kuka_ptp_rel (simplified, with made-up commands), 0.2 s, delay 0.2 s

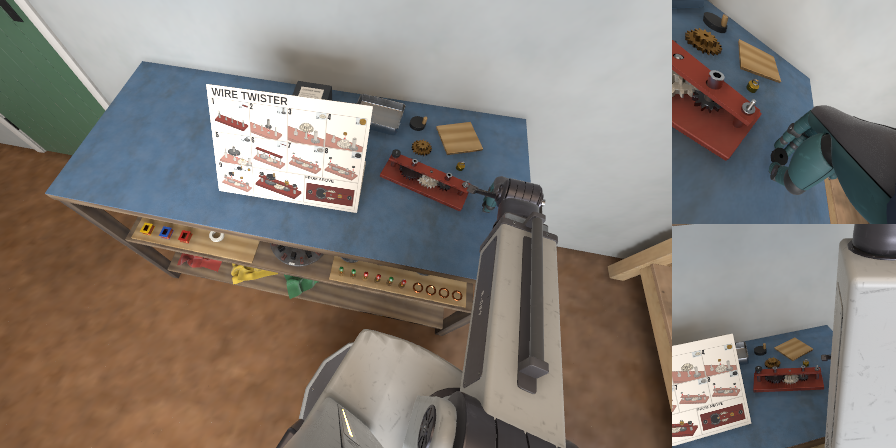R joints -11 76 9 -6 -40 9, 624 114 888, -1 -1 -100, 100 9 -1, 18, tips 16 30 122, 24 63 123, 6 63 123, -8 28 67, -17 30 58. Torso joints 703. Base. Head 34 63. Camera 6 207 1663, 37 26 -89, 57 -82 0

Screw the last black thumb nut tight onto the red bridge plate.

PTP_REL {A1 1.94, A2 1.59, A3 18.9, A4 11.54, A5 -8.21, A6 -22.57}
GRIP(3.1)
SET_ring({ring_x 0.1, ring_y 0.7, ring_z -1.3})
